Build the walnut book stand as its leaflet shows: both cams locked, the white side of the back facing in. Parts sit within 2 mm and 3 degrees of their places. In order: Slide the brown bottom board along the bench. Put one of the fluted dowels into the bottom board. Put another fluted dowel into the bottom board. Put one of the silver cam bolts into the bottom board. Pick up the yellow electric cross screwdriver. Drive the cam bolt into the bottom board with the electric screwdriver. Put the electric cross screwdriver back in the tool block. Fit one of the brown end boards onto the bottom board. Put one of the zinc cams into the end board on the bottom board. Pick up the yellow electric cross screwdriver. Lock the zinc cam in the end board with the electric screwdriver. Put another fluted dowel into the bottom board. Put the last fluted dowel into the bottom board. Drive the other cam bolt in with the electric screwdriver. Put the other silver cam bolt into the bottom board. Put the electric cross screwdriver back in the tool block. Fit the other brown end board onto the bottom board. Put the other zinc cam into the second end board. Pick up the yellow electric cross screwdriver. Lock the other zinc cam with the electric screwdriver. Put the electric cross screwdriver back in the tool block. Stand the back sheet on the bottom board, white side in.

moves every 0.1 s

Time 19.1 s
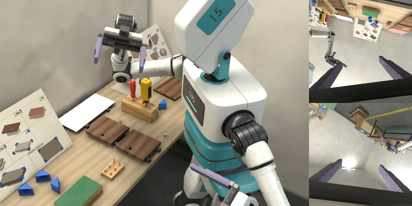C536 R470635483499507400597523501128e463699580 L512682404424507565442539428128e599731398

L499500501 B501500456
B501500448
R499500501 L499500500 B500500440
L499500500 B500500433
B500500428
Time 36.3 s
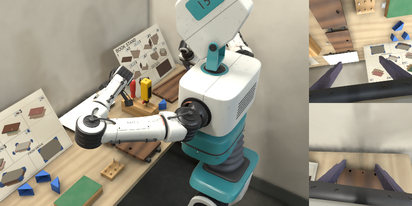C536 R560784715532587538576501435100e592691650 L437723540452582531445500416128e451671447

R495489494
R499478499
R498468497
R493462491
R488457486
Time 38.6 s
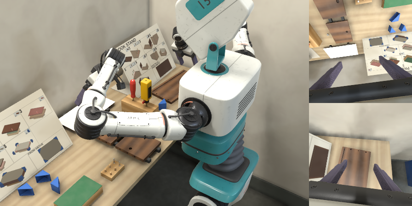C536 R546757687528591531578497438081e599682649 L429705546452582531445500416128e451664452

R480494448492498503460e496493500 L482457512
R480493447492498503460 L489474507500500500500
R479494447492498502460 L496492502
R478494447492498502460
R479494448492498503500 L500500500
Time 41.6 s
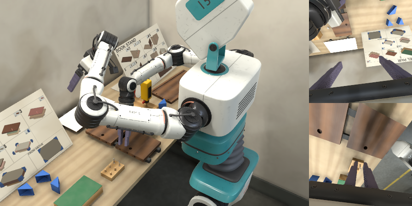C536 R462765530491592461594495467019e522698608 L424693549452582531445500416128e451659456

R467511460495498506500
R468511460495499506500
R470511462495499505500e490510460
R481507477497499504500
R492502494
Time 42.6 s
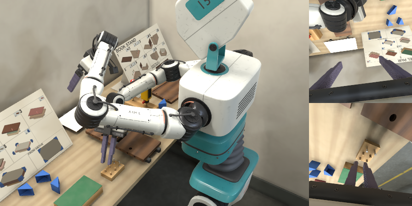C536 R447771510485587452595500470019e516704589 L424693549452582531445500416128e451659456

R511499523500501500500
R508499518
hold
hold
hold
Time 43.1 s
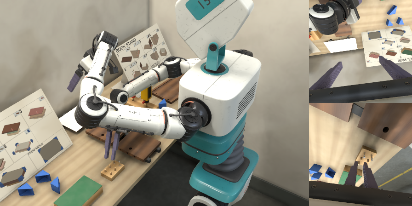C536 R450770517484587453595501469019e518704596 L424693549452582531445500416128e451659456

R499510495
R498520491500499499500
R498522492
R499518497
R500510500
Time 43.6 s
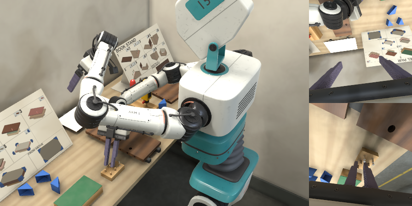C536 R449779514486587452595499470019e518709591 L424694549452582531445500416128e451659456

hold
hold
R500501500500500500481
hold
R500500500
hold
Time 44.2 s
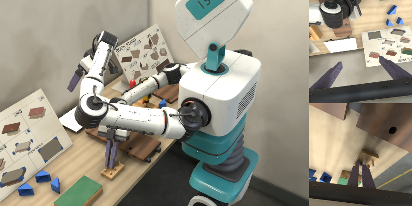C536 R449780514486587452595500470007e518709591 L424693549452582531445500416128e451659456

hold
hold
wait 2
R500491500
R501480501e497486507
R505470508502497501500
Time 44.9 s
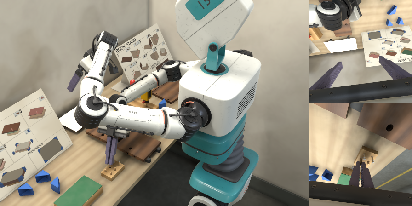C536 R450774514485587453596500471006e517707592 L424694549452582531445500416128e451659456

R511466516504493503500
R520473529506487505500
R528485540509482505500
R532491545510479505500e517485538
R533493545510478505500e519485536
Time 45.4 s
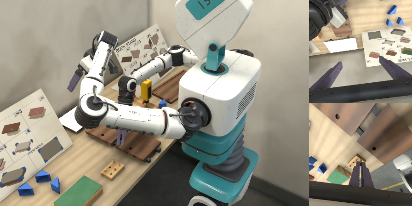C536 R462763533488592462599513500006e522697610 L424693549452582531445500416128e451659456

R533493546510478505500e521486534
R533493546510478504500e522485532
R533492546510478503500
R533492546510478503500
R533491547509478502500
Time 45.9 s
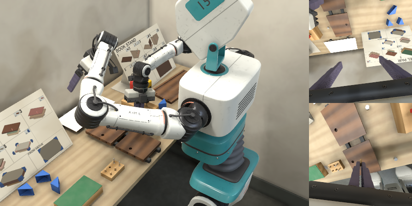C536 R480758559492596475589519542006e535689628 L424693549452582531445500416128e451659456

R533492547509477502500
R532492546509477501500e529485522
R532492546509477500500
R533492546509477500500
R533493547508477499500
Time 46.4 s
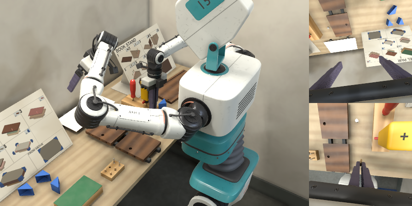C536 R497753584496599488562512578006e553683641 L424694549452582531445500416128e451659456

R532493548508477498500
R531495548508477497500e534492512
R529498549508476497500e534493510
R527500550507476497500e534497508
R525502550507477497500e533499506
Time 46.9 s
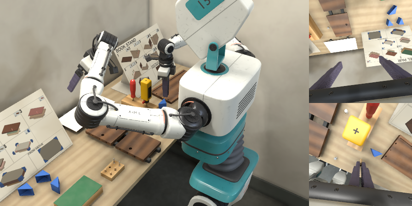C536 R512752611502600501523498597006e573680648 L424693549452582531445500416128e451659456

R522505551508478497500e530500504
R520507550507478496500e528503503
R519509550507479495500e526501502
R519510551507479495500
R518510550506478495500
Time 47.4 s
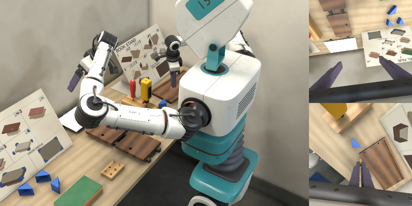C536 R523756639506599515481486597006e589681650 L424694549452582531445500416128e451659456

R518510550506478494500
R518510550506479493500
R517510550506479493500
R517510550505479492500
R518509550505479492500e511500498
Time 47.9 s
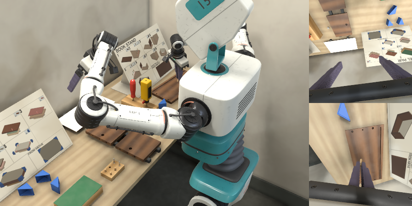C536 R532762666511595528443483580006e598683649 L424693549452582531445500416128e451659456

R518509550505479491500e508500499
R517509550505479491500e507502499
R517510550505479491500e505502499
R517509550505480490500
R517509550505480489500
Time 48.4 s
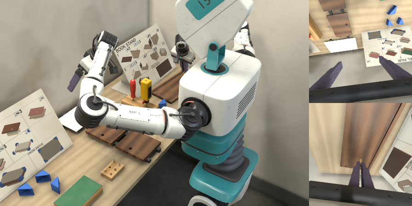C536 R542767694515590540414491551006e601684649 L424693549452582531445500416128e451659456

R517509550504480489500
R516509547504482490500
R510505529503489494500
R502501509
R498500500500499500500
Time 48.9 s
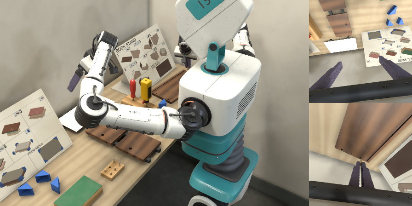C536 R547770710516586548405500532006e601685649 L424693549452582531445500416128e451659456

hold
R499500500500500500500
hold
hold
R504506507
R507513515
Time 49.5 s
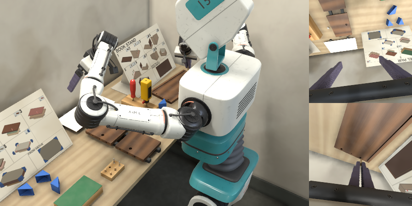C536 R548771712516586548405501532006e600686649 L424693549452582531445500416128e451659456

R506516513500501501500
R503514507
R502510503
R501507501
R500506500
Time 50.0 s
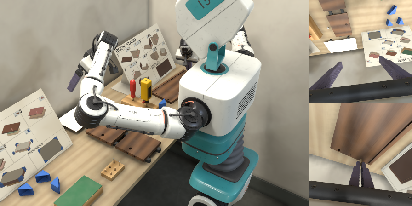C536 R550778715516586548405500532006e598688649 L424693549452582531445500416128e451659456

R500507500
R499510499e494499501
R499514499e493501501
R499517499
R499520499
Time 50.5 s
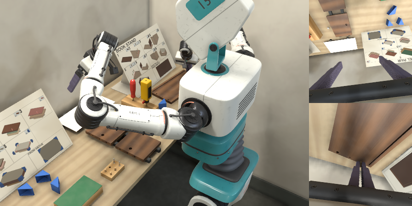C536 R550781716516586549405500533007e596689649 L424693548452582531445500416128e451659456

R500516499
R500512499
R499506499
R499499499
R499498499
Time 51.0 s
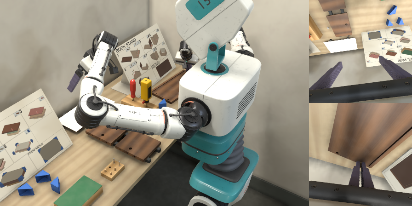C536 R550781715516586548405500532006e597689649 L424694549452582531445500416128e451659456

R499497499
hold
hold
R500499500500500500513
R500500500
hold
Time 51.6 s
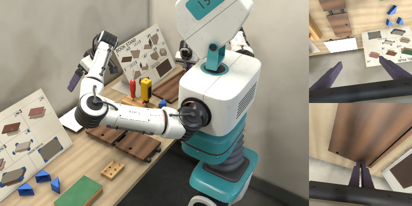C536 R549781715516586548405500532006e597689649 L424693549452582531445500416128e451659456

hold
hold
hold
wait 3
R498484496
R496470489499501501500
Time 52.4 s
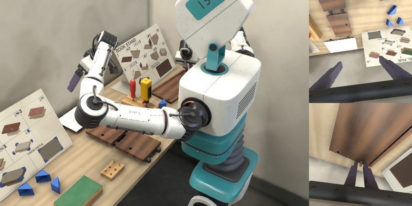C536 R549778715516586548405500532019e598688649 L424694549452582531445500416128e451659456

R490469476498507504500
R483477462497514508500
R477484453497518510500
R475489450496520511500e497495501
R475491448495522512500e493495501
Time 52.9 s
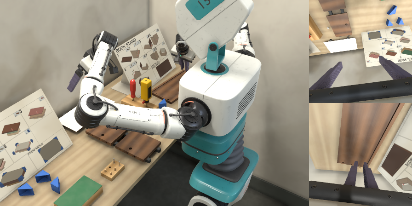C536 R540766694513591540417488555019e601684649 L424693549452582531445500416128e451659456

R475492447495523511500e489495500
R474492447495522510500
R474492447494522510500
R475492447494523509500
R475492447494523508500
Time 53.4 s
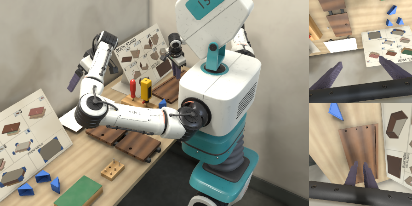C536 R527761666509596527450481585019e595683650 L424693549452582531445500416128e451659456

R474491447493523508500e479496501
R475491448493523507500e477494500
R475491448493523506500
R475491448493523506500
R475491448493524505500
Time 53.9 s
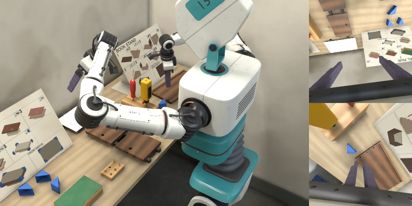C536 R513756637505599512493488599019e582681650 L424693549452582531445500416128e451659456

R475493448493524504500
R475495448492524504500e471500495
R475497447492524503500e469498493
R475500448492523503500
R475503450492523503500
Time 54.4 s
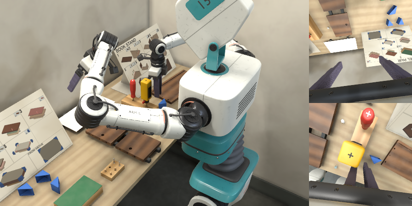C536 R500753608501600498538502593019e565681646 L424694549452582531445500416128e451659456

R476506450492523502500
R476508450492523501500
R476509450492522501500e471508486
R475509451492522500500e471509484
R476510451492522499500e471510482
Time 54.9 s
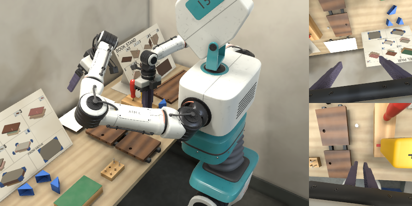C536 R487757580496599484573514567019e548686638 L424693549452582531445500416128e451659456

R476510451491522499500e473512481
R476510451491522499500e475513480
R476509451491522498500e476514478
R476509451491522497500e476513476
R475509451490522497500
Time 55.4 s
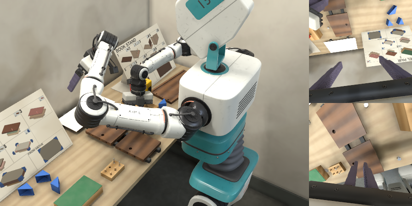C536 R474763553492595471594517529019e533693625 L424693549452582531445500416128e451659456

R475509451490521496500
R476509451490521496500
R476510451490521495500
R476510452490521495500e483513467
R475509452490521494500e485512465
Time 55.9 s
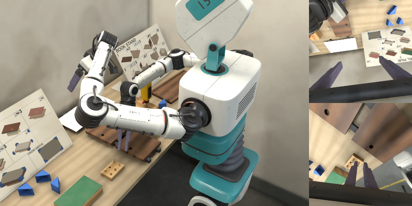C536 R462768525488590458599508487019e522701607 L424693549452582531445500416128e451659456

R477509455491519494500e487513464
R485505472494511497500e494509479
R494502492498504500500
hold
hold
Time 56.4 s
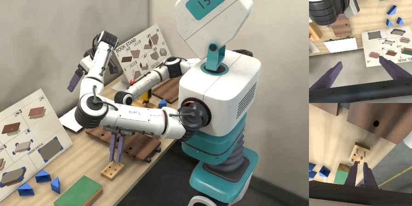C536 R456770512485587453595500469019e519705597 L424693549452582531445500416128e451659456

hold
hold
R500510495
R500520490
R500521492
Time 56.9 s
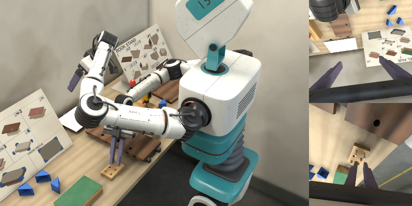C536 R456775510485587453595500469019e519707595 L424693549452582531445500416128e451659456

R499517497499500501500
R500510500
R500504501
hold
R500500500500500500481
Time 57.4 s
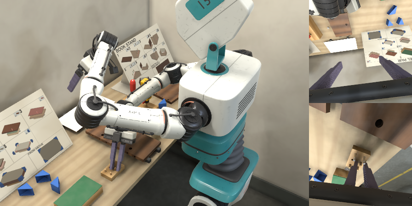C536 R455780510484586452595500469019e519710594 L424693549452582531445500416128e451659456

hold
hold
hold
hold
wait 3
R500490500
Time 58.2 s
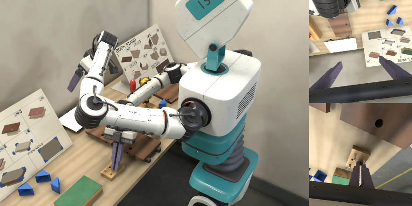C536 R456779510484586452595500469006e519710594 L424693549452582531445500416128e451659456

R501480501501499500500
R506471508502497501500e498480513
R514467518503493501500
R524477531506488502500
R533490541508483503500
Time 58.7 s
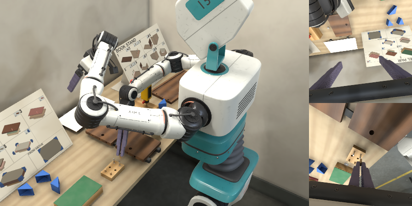C536 R463766520487589456598506483006e520701604 L424693549452582531445500416128e451659456

R536497545508481503500
R537498546508480502500e520488535
R537497546509480502500e521485533
R537497546508480502500e523487531
R537497546508480501500
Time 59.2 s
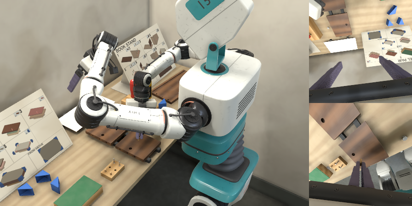C536 R483764545495594467597512520006e532695624 L424694549452582531445500416128e451659456

R537497546508480501500
R537497546507480500500
R537498546507480499500
R536497547506479499500e532490522
R536497547506479499500e534487521
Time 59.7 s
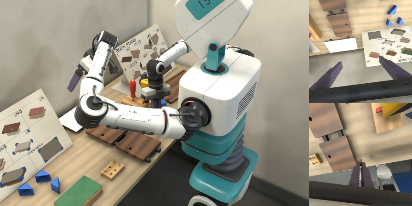C536 R502761571503598478582510556006e549690638 L424693549452582531445500416128e451659456

R537497547506479498500
R536498547506479498500
R534499548505479497500
R533500549504479497500
R531501550504480497500
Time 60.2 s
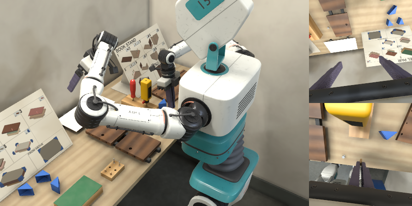C536 R520760597512599490555502583006e570686647 L424693549452582531445500416128e451659456

R528502550505480497500e532493506
R525504551505480496500
R524505552504480496500
R523506552503480496500
R522506551503481495500
